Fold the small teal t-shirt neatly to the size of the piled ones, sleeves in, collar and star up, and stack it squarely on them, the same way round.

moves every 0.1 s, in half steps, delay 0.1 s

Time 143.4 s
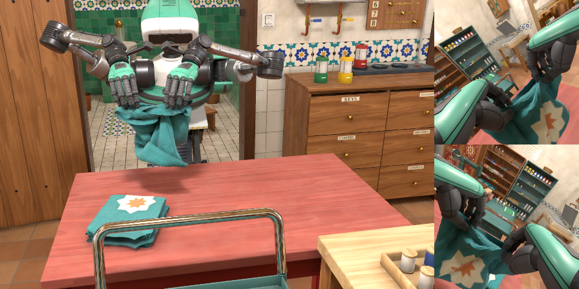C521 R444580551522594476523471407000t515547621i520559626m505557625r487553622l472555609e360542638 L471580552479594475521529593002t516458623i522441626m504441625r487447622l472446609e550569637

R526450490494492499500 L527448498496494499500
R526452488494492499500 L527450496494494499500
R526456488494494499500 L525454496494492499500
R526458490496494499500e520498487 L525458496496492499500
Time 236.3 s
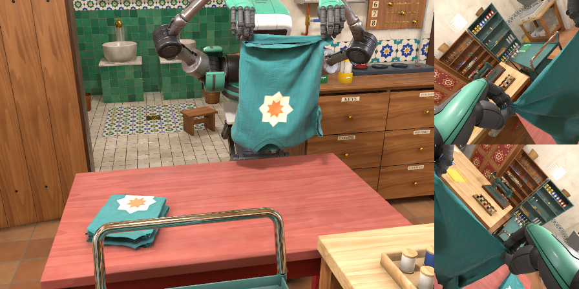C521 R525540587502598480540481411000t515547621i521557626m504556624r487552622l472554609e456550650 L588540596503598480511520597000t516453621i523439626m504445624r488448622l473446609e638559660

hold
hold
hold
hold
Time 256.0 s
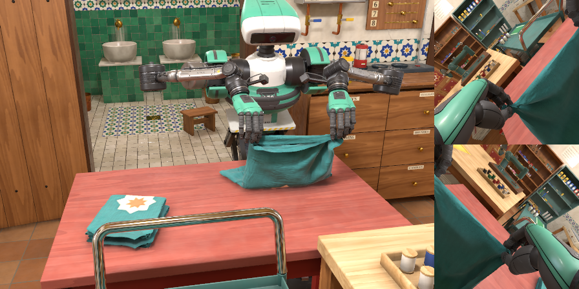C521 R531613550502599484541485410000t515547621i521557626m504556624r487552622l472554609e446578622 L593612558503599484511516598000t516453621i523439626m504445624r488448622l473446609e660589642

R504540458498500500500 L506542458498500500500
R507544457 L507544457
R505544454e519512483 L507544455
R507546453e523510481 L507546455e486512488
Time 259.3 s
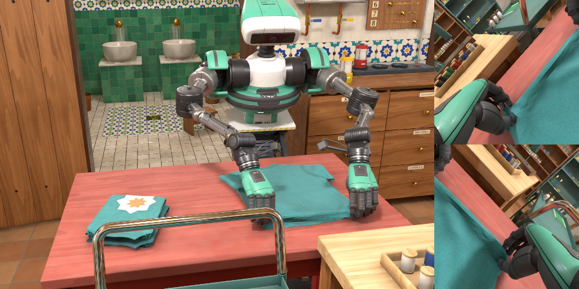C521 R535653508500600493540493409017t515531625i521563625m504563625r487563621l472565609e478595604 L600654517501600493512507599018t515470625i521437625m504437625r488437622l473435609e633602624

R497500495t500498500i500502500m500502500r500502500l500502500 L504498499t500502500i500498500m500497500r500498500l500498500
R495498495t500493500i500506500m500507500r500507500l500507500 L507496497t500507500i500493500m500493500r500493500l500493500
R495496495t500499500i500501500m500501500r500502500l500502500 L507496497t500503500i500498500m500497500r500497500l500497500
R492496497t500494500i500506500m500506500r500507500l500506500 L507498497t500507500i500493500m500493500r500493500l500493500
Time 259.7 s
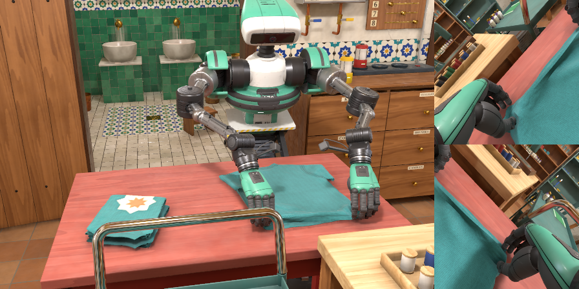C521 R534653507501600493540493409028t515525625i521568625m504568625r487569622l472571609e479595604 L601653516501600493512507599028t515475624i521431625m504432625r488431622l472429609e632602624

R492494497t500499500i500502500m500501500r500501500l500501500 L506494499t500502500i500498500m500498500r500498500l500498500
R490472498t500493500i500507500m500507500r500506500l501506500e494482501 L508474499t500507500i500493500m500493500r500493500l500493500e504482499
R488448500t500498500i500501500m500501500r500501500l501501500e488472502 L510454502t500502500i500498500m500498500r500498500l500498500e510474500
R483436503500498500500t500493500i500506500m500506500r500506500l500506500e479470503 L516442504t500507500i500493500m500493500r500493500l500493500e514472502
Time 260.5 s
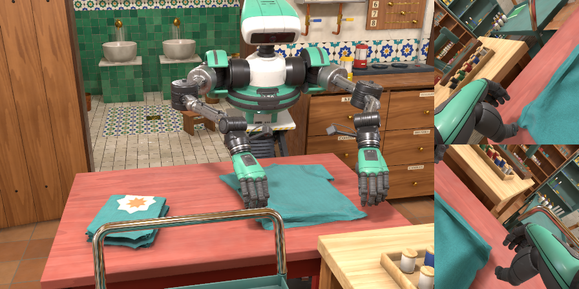C521 R528640508501600493542494410044t515517625i521576626m504576626r487577622l472579609e473589605 L606641517501600493512506599047t515484624i521422625m504422625r487421622l472419609e636596624

R448460534504490501500t500499500i500502500m500501500r500502500l500501500 L522458542i500498500m500498500r500498500l500498500
R440460545504488501500t500496500i500504500m500504500r500504500l500504500 L522460556502504500500t500503500i500498500m500498500r500498500l500498500
R435464553504488501500t500498500i500501500m500501500r500501500l500501500 L524464566504504501500l500499500
R428470562504488501500t500497500i500502500m500502500r500502500l500502500 L522468578504504501500
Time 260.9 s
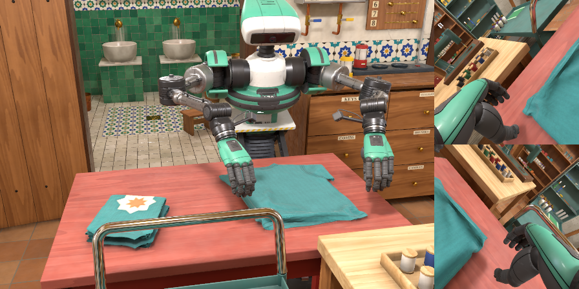C521 R516630516501600495550496413053t515513625i521581626m504581626r487582622l472584610e458585612 L611631527501600495515505599055t515488624i521418625m504418625r487418622l472416609e649593632

R422474569504490501500 L521472588504504501500
R420480575504490501500 L519476596504504501500
R419482577504490501500m500501500 L519482600506504501500i500499500m500499500r500499500
R419488578506490501500e434494573 L517488600506504501500e554490571
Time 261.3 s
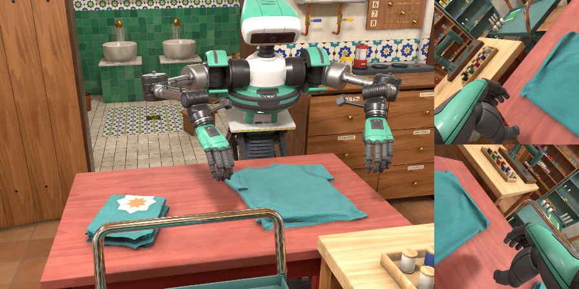C521 R501625530500600497556497417056t515511625i521582626m504582625r487583622l472585609e442585625 L616625545501600497517503598056t515489624i521418625m504418625r487417622l472415609e663593645

R422492575504490501500 L515492597504504503500
R428496572504492501500 L514494593504504501500
R437500565504494501500 L511498583
R460500538 L508498550
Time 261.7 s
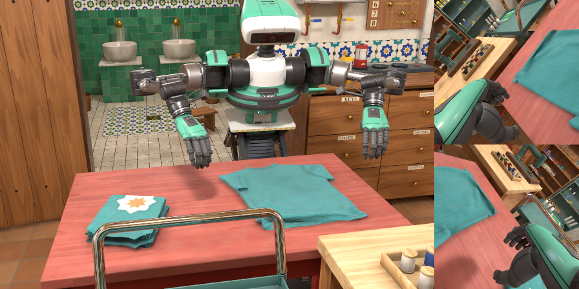C521 R487624544500600499561499421057t515511625i521582626m504583625r487583622l472585609e433585637 L619624562500600498520501598057t515489624i521417625m504417625r487417622l472415609e670591657

R484500514 L503502519
hold
hold
hold
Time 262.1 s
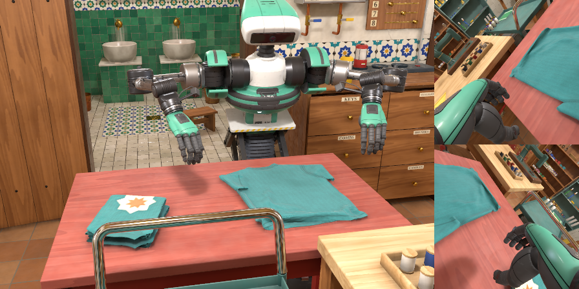C521 R482624549500600500562500421057t515511625i521582626m504583625r487583622l472585609e430585642 L620624569500600500520500598057t515489624i521417625m504417625r487417622l472415609e672591662

hold
L500496500
hold
L500498500
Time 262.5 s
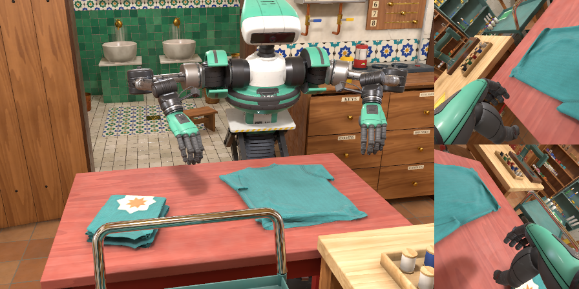C521 R482624549500600500562500421057t515511625i521582626m504583625r487583622l472585609e430585642 L620624569500600500520500598057t515489624i521417625m504417625r487417622l472415609e672591662

hold
hold
R505500491 L485500504500504500500
R511500479500504500500 L469500507500508500500i500501500m500501500r500501500
R514502472 L458500508500510500500
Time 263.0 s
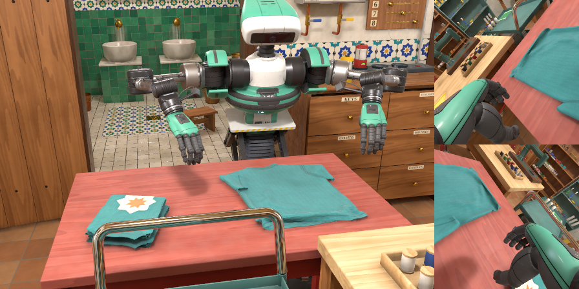C521 R483624548500600500562500421057t515511625i521582626m504583625r487583622l472585609e431585640 L618624569500600500522500598057t515489624i521417625m504417625r487417622l472415609e672591661

R517502470500506500500t500501500 L456500507500510500500t500499500m501500500l500501500
R519502471500506500500m500499500 L452500509500512500500m500501500
R519500471500506500500l500499500 L448500508500512500500m500500501r500501500l500501500
R521502469500506500500 L446500508500514500500t501495500i500503500m500501500e489496478
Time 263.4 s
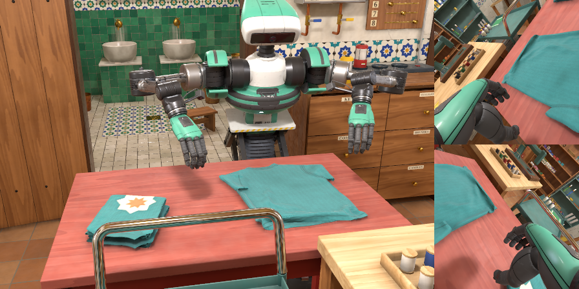C521 R486624542500600501558500419056t515511625i521582626m504582625r487583622l472585609e434585634 L608624571500600500529500596056t515488624i521418625m504418625r487417622l472416609e670592657

R523504467500508500500r500499500 L444502509500514500500t500498500i500502500m500502500r500502500l500501500
R525504467498508500500i500499500 L444502509500514502500t500496500i500502500
R525504467498508500500i499500500 L440504509502514502500t500501500m500501500l500501500
R525506467500508500500t500504500i500498500m500498500 L438502509500516500500t500501500m500501500l500501500
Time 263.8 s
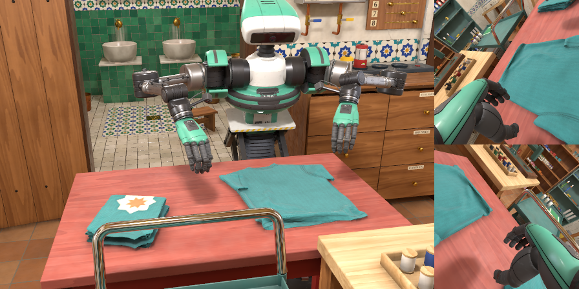C521 R491625535500600500554500416056t515511625i521582626m504582626r487582622l472584610e439585628 L597624573500600500539500592050t515485624i521420625m504420625r487419622l472417609e667592652

R528506466500508500500t500501500i500499500m500499500l500499500e527494472 L436502508500516500500t501500500r500501500l500501500
R529508468500508500500t500503500i500498500m500498500 L434504508500516500500t500499500m500501500l500501500
R531506468498508500500t500499500i500499500m500500499r500499500 L434504506500516500500t500500501r500502500l500501500
R533508471498508500500m500500499 L432504506500516500500t500496500i500503500m500502500e471498463
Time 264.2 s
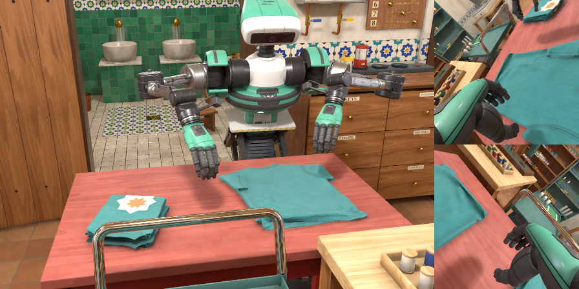C521 R496626529500600501550501413052t515513625i521581626m504581626r487582622l472583610e444585623 L585625574500600500548500588050t515485624i521421625m504420625r487420622l472418609e663593646

R533508471500508502500t500499500 L430504505500516500500t500499500i500502500l500501500
R533508473500508500500m500500501 L428504505500516500500t500495500i500502500l500501500
R535508473498510500500m500501501r500499500l500499500 L429506503500518500500t499500500r500502500l500502500
R538510476498508500500t500505499i500497499m500499500 L427508503500518502500m500501500
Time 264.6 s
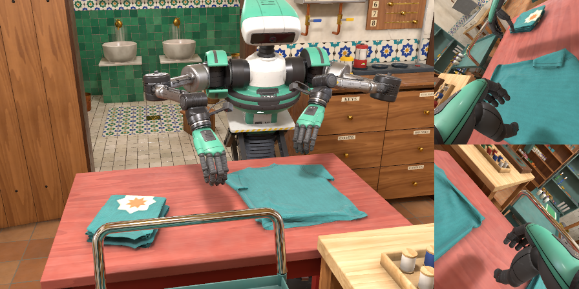C521 R503629522500600501544500410053t515513625i521580626m504581625r487581622l472583610e452585616 L569626576500600500559500581045t515482625i521423625m504422625r487421622l472419609e654594636

R542510476500506500500t500501500i500499500r500499500 L425508502500516502500t500500499
R546512477500506500500t500504500i500498500m500498500 L421508502500516500500t501500500i500501500m500502500l500501500
R550514477500508500500t500499500i500500501m500500501r500499500l500499500 L419510500500516500500t500499500i500502500m500502500r500502500l500502500e445500461
R552516480500508500500m500499500 L419512500498516500500t500496500i500503500e445500465
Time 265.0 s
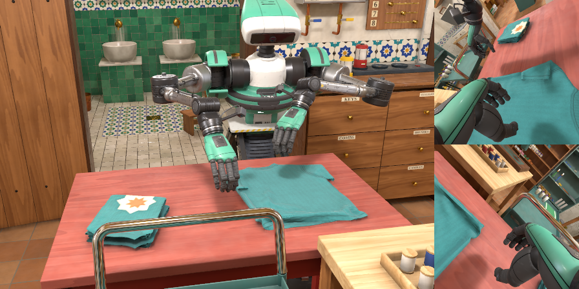C521 R512631516500600501539500408048t515516625i521578625m504580625r487580622l472582610e460586610 L553628576500600501568499573044t515482624i521423625m504424625r488423622l472421609e644595628

R551516482498506500500t500499500m500499500r500499500 L421514500498516502500t500498500m500502500e444504469
R549518483498506500500 L423516500500516502500t500496500i500503500l500501500e443508473
R547520485500506502500t500501500i500499499r500499500l500499500 L427518499500516500500t500500501i500501500r500501500l500501500e443508475
R543520486500506500500m500499500 L432518497500516500500t500501500e445508479
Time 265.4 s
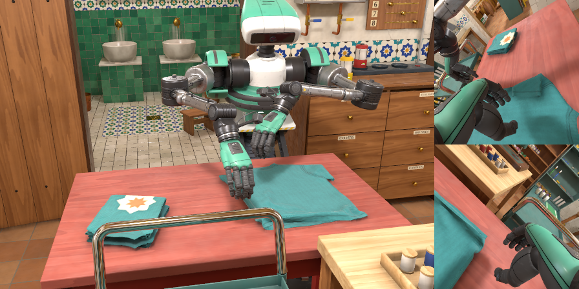C521 R521634513500600500535500406049t515515624i521579626m504579625r487580622l472581610e467586607 L538631576500600500575500566039t515480624i521426625m504426625r488425622l472423609e635595623

R538520490500506500500 L436520498500514502500t500501500m500501500l500501500e448508482
R534520491498506500500 L443520499500514502500
R529522494498506500500 L449522500498514500500r500501500
R523520495 L458522499498512500500
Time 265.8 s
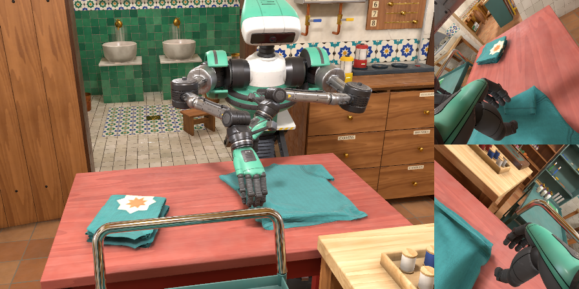C521 R530640510500600500531500405047t515516624i521577625m504578625r487579622l472580610e477588604 L524636576500600501583499556038t515480624i521427625m504427625r488426622l472424609e621597619

R517522497500504500500 L462522500498512502500
R510526498 L470526499500508502500
R510528500 L476530500500506500500
R506528499e508506499 L480536501
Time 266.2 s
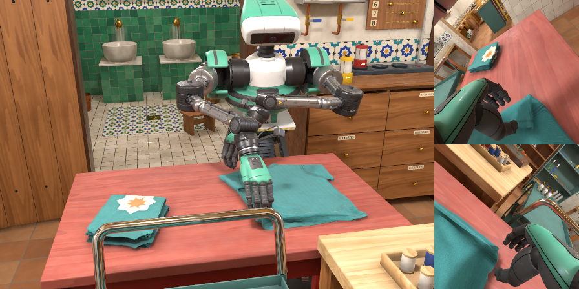C521 R534644509500600500528500404047t515516624i521577625m504578625r487579622l472580610e480590603 L517640576500600500587500550038t515480624i521427625m504427625r488426622l472424609e616600619

R506530499 L484540501
R504530499 L486542500
R504530501 L490540500
R502520500 L494530499
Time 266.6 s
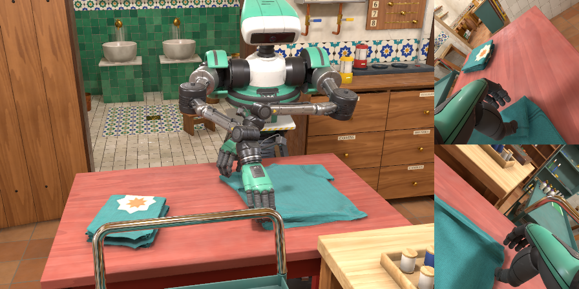C521 R535650509500600500528500404047t515516624i521577625m504578625r487579622l472580610e482592603 L513648576500600500587500549038t515480624i521427625m504427625r488426622l472424609e613603619

R500512500 L498516500
R500508502 L500508500
R500508502 L500508502
R500508500 L500508502
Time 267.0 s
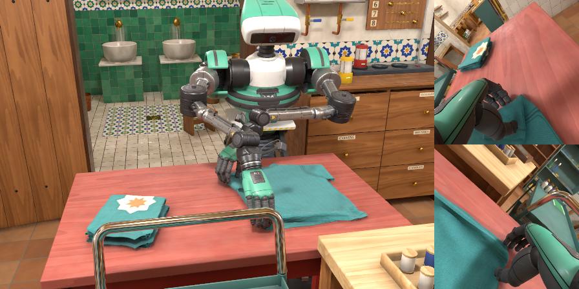C521 R535654509500600500528500404047t515516624i521577625m504578625r487579622l472580610e482594603 L512653576500600500587500549038t515480624i521427625m504427625r488426622l472424609e612606619

R500508500 L500508500
R500504500 L500506500
hold
R500502500
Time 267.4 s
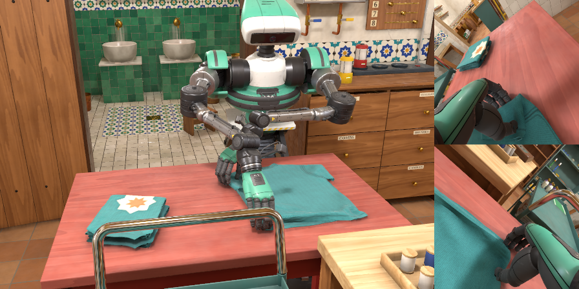C521 R535655509500600500528500404047t515516624i521577625m504578625r487579622l472580610e482594603 L512654576500600500587500549038t515480624i521427625m504427625r488426622l472424609e612606619

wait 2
Rt500501500r500497500l500497500 Lt501499500i500501500r500503500l500504500
Rt501508499i500496500m500497499r500494500l500494500 L502502500t501494499i500503499m500502499r500506500l500507500
Rt501516498i500493500m500495499 Lt500499500i500501500m500501500r500502500l500502500
Rt501519497i500491499m500495499r500496500 Lt501494499i500502500m500502500r500503500l500503500
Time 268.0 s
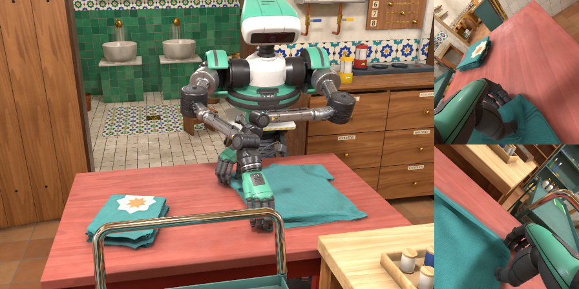C521 R535655509500600500528500404045t515517624i521577625m504577625r487576622l472577610e482594603 L512654576500600500587500549037t515479624i521428625m504427625r488429622l472428609e612606619

Rt501512498i500493499m500495500r500496500l500496500 Lt501490499i500504500m500502500r500502500
Rt500503500m500496500r500494500l500495500 Lt501490498i500505499m500503499l500503500
Rl500495500 Lt501491498i500505499m500503499r500503500l501503500
Rt499494501i500502500m500500501r500499500l500499500 Lt500496500m500503500r500503500l501503500
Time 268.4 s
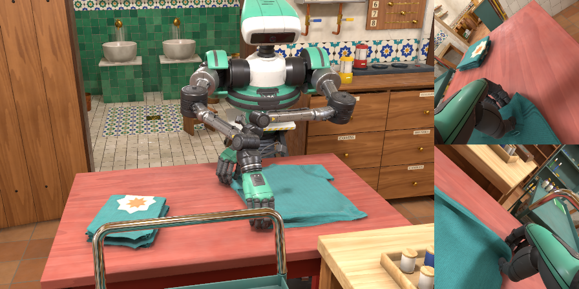C521 R535656509500600500528500404021t516533622i521567624m504570624r487569622l472571610e482594603 L513654576500600500587500549024t516470623i521433625m504430624r488432622l472431609e612606620

R500498502t499490502i500505501m500503501r500505500l500505500 L502500502t500501500i500501500m500501500
Rt499488502i500506502m500504501r500507500l500507500 Lt500503501i500499501r500502500l500502500
Rt500490501i500505501 Li500499501m500501501r500502500l500502500
Rt500492500m500502500 Lt500503501
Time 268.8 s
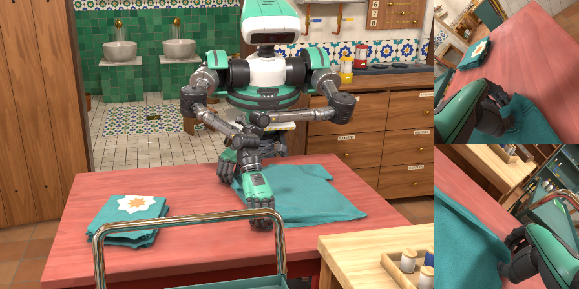C521 R535655509500600500528500404033t515524624i521572625m504572625r487572622l472574610e482594603 L513654576500600500587500549021t515469623i521434625m504432624r488435622l473434609e612606620

Lt500503501r500502500
Ll500501500
Rt500501500i500499500m500499500r500497500l500497500
Rt501510499i500496499m500497499r500494500l500494500 Lt500503501m500499500r500498500l500499500
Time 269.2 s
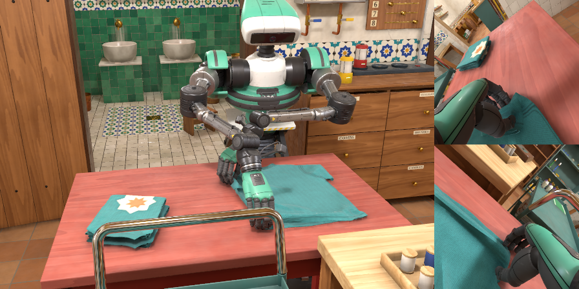C521 R535655509500600500528500404042t515517624i521574625m504574625r487575622l472576610e482594603 L513654576500600500587500549022t515470623i521433625m504433625r488438622l473435609e612606620

Rt501518497i500491499m500495499 Lt500504501i500498500m500498500r500495500l500495500
Rt502523495i500489498m500494499 Lt500505501r500493500l500493500
Rt501515496m500495499r500497500l500497500 Lt500505501
Rt500503500i500497500r500496500l500496500 Lt500505501
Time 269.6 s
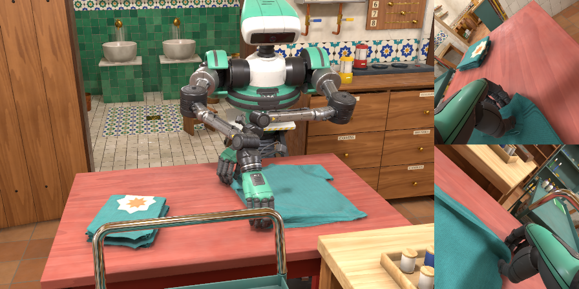C521 R535655509500600500528500404014t517537621i521564624m504568624r487569622l472571610e482594603 L513654576500600500587500549026t515472624i521432625m504431626r488432622l473430609e612606620

Rt499497502m500498500r500496500l500496500 L502502500t500503501i500501500m500501500r500501500l500501500
Rt499493503i500503501m500501501r500499500l501500500 Lt500503501l500501500
R500500502t499488503i500506501m500503501r500504500l501504500
Rt499487502i500507501m500504501r500506500l500506500 L502502500t500503500
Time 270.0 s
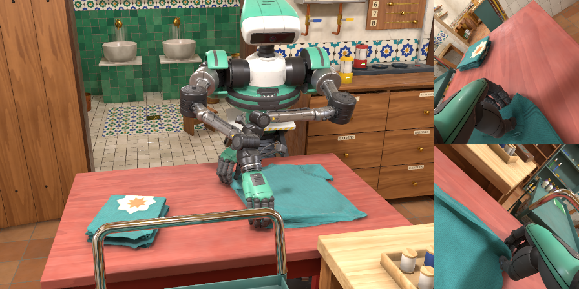C521 R535655509500600500528500404016t516535622i521564624m504567624r487565622l472568610e482594603 L513654576500600500587500549027t515474625i521432625m504432626r488432622l473430609e612606620

hold
Rt500493501
Rt500497501i500499500m500499500r500499500l500499500 Lt499500500m500501500r500503500l500503500
Rt500501500i500499500m500499500r500496500l500497500 L502502502t500493499i500503499m500502499r500506500l500506500
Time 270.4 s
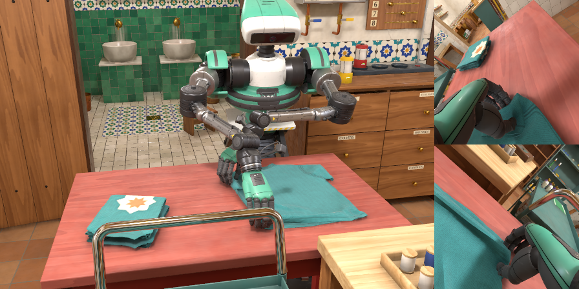C521 R535655510500600500528500404032t515523624i521570625m504570625r487571622l472573610e482594603 L513654576500600500587500549027t515474624i521432625m504432626r488432622l473430609e612606620

Rt500507499i500497500r500495500l500495500 Lt501487497i500506499m500504499
Rt501512498i500496499m500498499r500496500 L502502500t502485496i499507498
Rt501511498i500495499l500497500 Lt501488497i499506499m500504499l500502500
Rt501514496i500493498m500496499r500498500l500497500 Lt501494498r500502500l500502500
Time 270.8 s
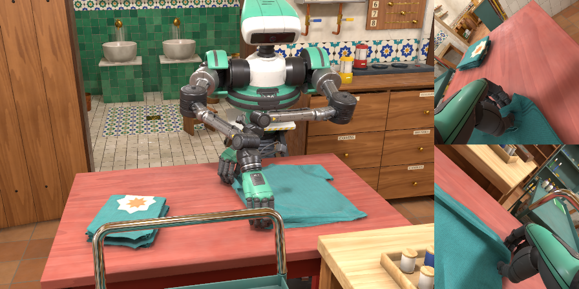C521 R535655510500600500528500404024t515529623i521567625m504569625r487566622l472568610e482594603 L513654576500600500587500549012t516464622i521438624m504436625r488438622l473435609e613606620

Rm500496500r500498500 Lt500497500m500502500l500502500
R498498502t501509497i500494499m500496500r500497500l500498500 L502498502i500503500m500502500r500503500l500502500
Rt500506498m500496499l501498500 Ll500502500
Rt501508498i500494499m500496499r500497500l501497500 L502500500t500497499i500504499m500503499r500503499l500503500
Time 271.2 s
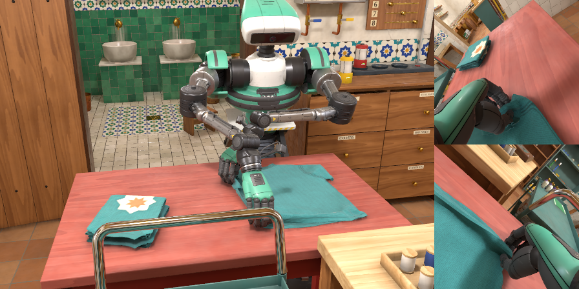C521 R535655510500600500528500404004t517543620i521560623m504564624r487563622l472565610e481594603 L513654576500600500587500549005t516459621i520440624m504438624r488440622l473438609e613606620

Rm500496499 L502500500m500503500
R500500502t501509497i499493498m500496500r500497500l500497500 Lr500502500l500502500
Rt500508497 L502500502
Rt500505499i500495499r500497500l500497500 L502500502t500497500
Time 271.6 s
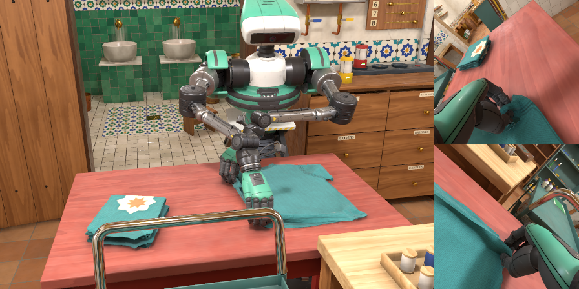C521 R535655510500600500528500404001t517544620i521559624m504561624r487560622l473562610e481594603 L514654576500600500587500549004t516459621i520441624m504440625r488442621l472441609e613606620

Rt500502500i500496500m500498500 Lt500498500i500503500r500501500l500501500
Rt500499501i500498500m500499500r500498500 Lt500499500i500502500
Rt499498501r500498500l500498500 Lt500497499i500504499r500502500l500501500
Rt499497501i500499500 Lt500498500m500502500l500501500
Rt500501500i500498500 Lt500495499i500505499
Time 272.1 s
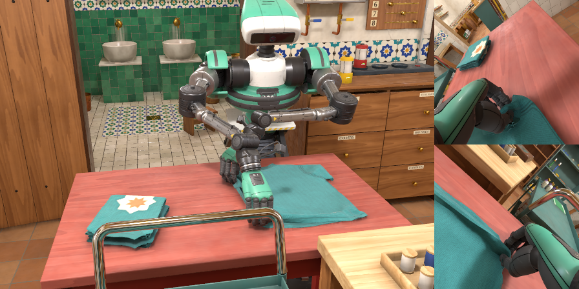C521 R535655510500600500528500404004t515540622i521558625m504559624r487556622l473558610e481594603 L514654577500600500587500549004t516460622i520441625m504441625r488444622l472442609e614606620

Rm500499500 L502500502t501491497i500507498m500504499
Rt501506498i500496499m500498500r500499500 Lt501487495i500509497m500505498r500502499l500501500
R500500502t501510496i500494498m500496499l500499500 Lt501488496l500502500
Rt501510496i500494498
Rt502515494i500491497m501496499r500499500 L502500500t501485494i499511496m500506498r500501500
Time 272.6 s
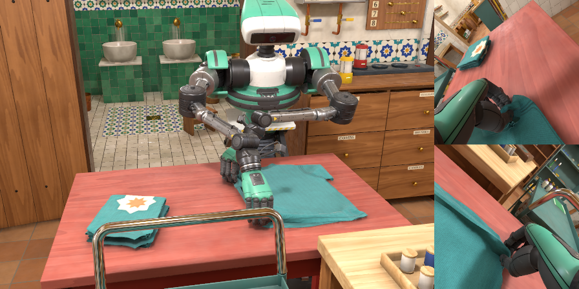C521 R535655510500600500528500404001t516541622i521558625m504558624r487555622l473558610e481594603 L514654577500600500587500549002t516459622i521441625m504442625r487445621l472443610e614606620

Rt502516493i499490496m501496498 Lt501484493i499512496
Rt503522490i499487495m501494498l500499500 Lt502480490i499515495m500507497r500501500l500501500
Rt503523489i499486494m500493497 Lt502479490i500516494m501508497r500501500
R500500502r500499500 L502500502t503477489i500517494
Rt503523488i499485494m500492497l500499500 Lt503476488i499517493m501508496r500502500l500501500
